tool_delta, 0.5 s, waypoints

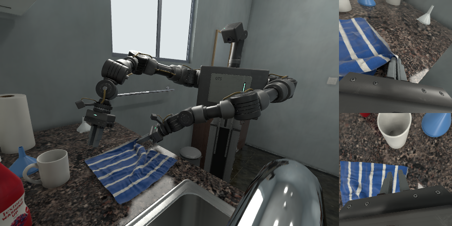R -270 305 544, -17 93 -33, -89 0 46, 17. L -126 376 716, -85 53 -1, -1 0 100, 2. Camera 396, 2 29 96, 100 -7 0

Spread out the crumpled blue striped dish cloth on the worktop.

R449381480506487476483 L501499497509500494498
